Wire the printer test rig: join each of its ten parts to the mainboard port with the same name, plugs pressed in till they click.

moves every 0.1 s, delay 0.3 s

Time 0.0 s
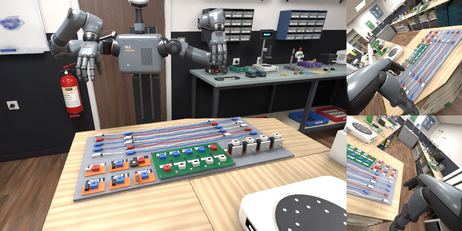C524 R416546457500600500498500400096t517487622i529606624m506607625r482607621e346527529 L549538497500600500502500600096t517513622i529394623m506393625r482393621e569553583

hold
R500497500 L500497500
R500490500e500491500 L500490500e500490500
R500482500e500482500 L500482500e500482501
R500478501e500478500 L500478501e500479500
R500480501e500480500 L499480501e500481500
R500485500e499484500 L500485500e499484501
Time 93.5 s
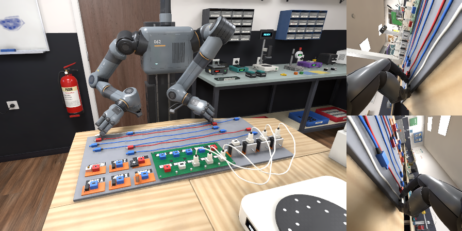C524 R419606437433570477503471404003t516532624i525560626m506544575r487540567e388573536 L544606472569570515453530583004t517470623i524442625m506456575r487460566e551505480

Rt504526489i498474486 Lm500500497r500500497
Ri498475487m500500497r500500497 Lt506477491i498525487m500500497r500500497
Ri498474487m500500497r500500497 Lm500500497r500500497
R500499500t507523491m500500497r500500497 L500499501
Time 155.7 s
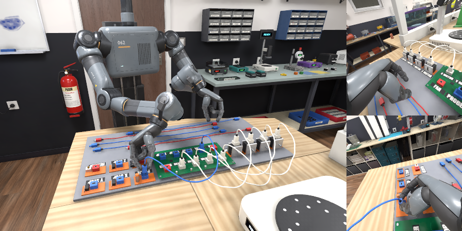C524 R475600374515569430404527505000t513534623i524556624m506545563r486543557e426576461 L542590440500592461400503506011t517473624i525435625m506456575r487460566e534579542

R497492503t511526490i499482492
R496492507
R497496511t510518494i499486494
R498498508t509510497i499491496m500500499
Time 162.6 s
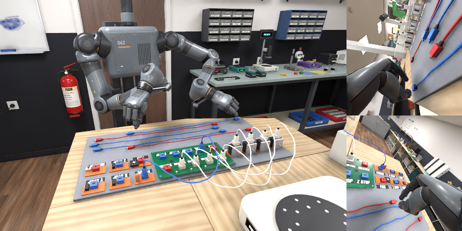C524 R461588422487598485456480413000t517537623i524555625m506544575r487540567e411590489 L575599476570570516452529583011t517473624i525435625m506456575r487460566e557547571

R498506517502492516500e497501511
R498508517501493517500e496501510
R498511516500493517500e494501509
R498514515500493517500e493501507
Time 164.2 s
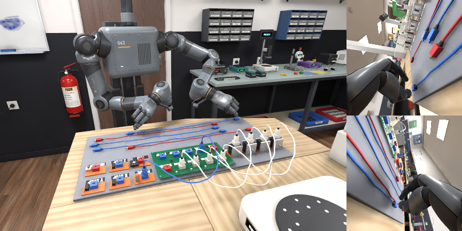C524 R457600443433570477502471404000t517537623i524555625m506544575r487540567e405592501 L575599476570570516452529583011t517473624i525435625m506456575r487460566e557547571

R499510500e497500497 L505500501500502500500
R499506500t500497500i500504500e497500498 L508501502500503500500
R498504500t501491500i501508500 L506505502
R497503499t501490500i501509500 L502509500
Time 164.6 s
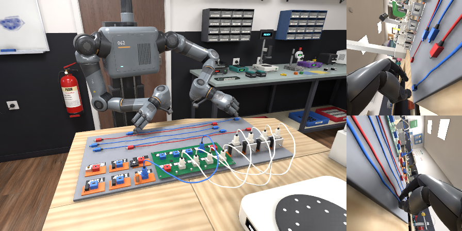C524 R456606443433571478502472404000t517537623i524555625m506544575r487540567e403592500 L576599476570570516452529583011t517473624i525435625m506456575r487460566e557547571

R494503497t502488502i501508501 L500512499
R491503497t501488502i500503500e493501508 L500512499
R489503498t502489502i500499500e493500512 L499509500
R489504498t503489503e493500511 L499506500
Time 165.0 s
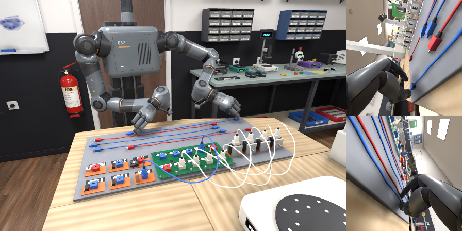C524 R456606443433571477502472404002t516535621i525563625m506544575r487540567e402592499 L578602477570570514454529584011t517473624i525435625m506456575r487460566e557545573

R493504498t504489503
hold
Rt503495502i500498500 Lt503499500i500502500
Rt502501501i500496500 Lt503496500i500504500
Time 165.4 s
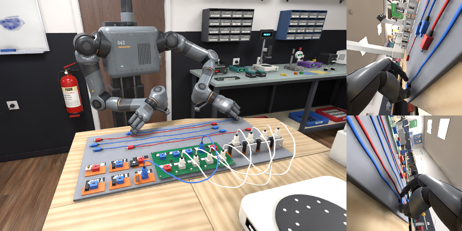C524 R452606442433571477502472404006t515531622i525563625m506544575r487540567e401592503 L578605477570570514454529584009t514471623i525435625m506456575r487460566e556548572

Rt502502501i500496500 Li500504500
Rt502503501i500496500 Li500504500
Rt503503501 Lt503497500i500504500
Rt503506498i499492497m500500499r500500499 Lt502497501i499505500
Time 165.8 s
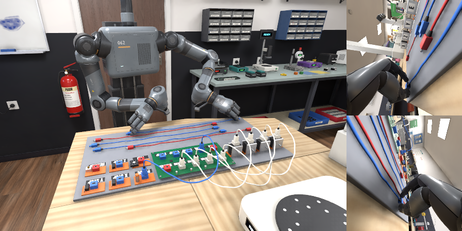C524 R452606442433571478502472404003t515532623i525561625m506544575r487540567e400592503 L578605477570570514454529584006t514469623i525438625m506456575r487460566e556548572

Rt505515494i499482492m500500497r500500497 Lt502499501i500501500
Rt506523490i498476488 Lt503493498i499508497m500500499r500500499
Rm500500497r500500497 Lt504483494i498517492m500500497r500500497
Ri498477489m500500497r500500497 Lt505476490i498524488
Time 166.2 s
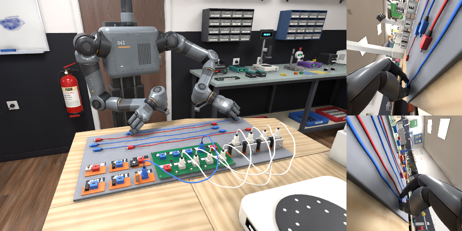C524 R452606442433571478502472404000t514535623i525559625m506544574r487540566e400592503 L577605477570570514454529584002t514467624i525441625m506456575r487460566e556548572

Rm500500497r500500497 Lm500500497r500500497
Rm500500497r500500497 Lt506477491i498524489m500500497r500500497
Lt508478491m500500497r500500497
R499501500m500500497r500501497 L500499500m500500497r500500497
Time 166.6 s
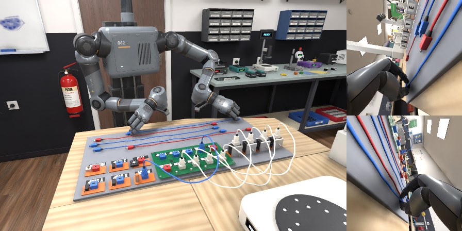C524 R452606442433571477502471404000t513537622i524558624m506544570r487540562e400592503 L578605477570570514454529584000t513464622i524443624m506456572r487460564e556548572

R500497500 L499496500
R501490500t508521492m500500497r500501498 L499489500500500500500t508481493i498521490m500500497r500499497
R503484501t507514495i498483493m500500497r500501498e504500492 L497483499t508488497i499514494m500500497
R504483502t507507498i499490496 L496482499t507491498i499511496m500500497r500499498
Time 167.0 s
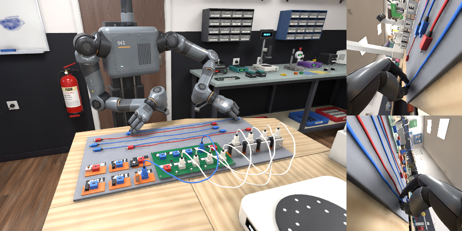C524 R452606442433571477502472404000t513537622i524558624m506544567r487541559e400592503 L577605477570570514454529584000t512464622i524443625m506456568r487460560e556548572

R504485501m500501498r500501499 L495485499m500499498r500499499
R503491500 L497491499i499510496m500499498r500499499
R502496500t503510497 Lr500499499
hold
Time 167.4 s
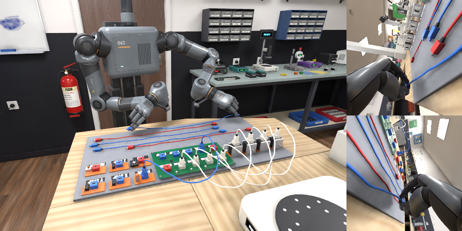C524 R453600442433571478502472404000t515535622i525558624m506544564r487542556e402592501 L576598476570570514454529584000t514466623i524443625m506456565r487458557e557545573

hold
R499491495500502495500 L495490495497498506500
R498481490501504489500 L491480491494495512500
R497478487501504486500 L489477489492494514500e503495496
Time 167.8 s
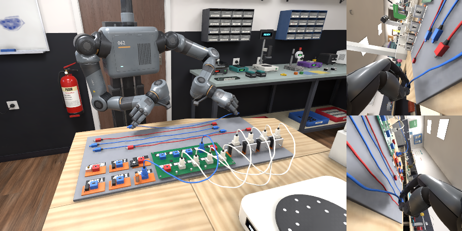C524 R454598442433571478502472404001t515534623i524558624m506545563r486543556e403592500 L576597476570570514454529584001t515466623i524443625m506455563r486457556e557545573

R497478485500504486500 L488478488492494514500e503496494
R496479483500505487500e508499492 L487480487492494514500
R495481482500506487500e507499489 L486482486491493514500
R494483480500506486500e506499488 L486484484491492513500
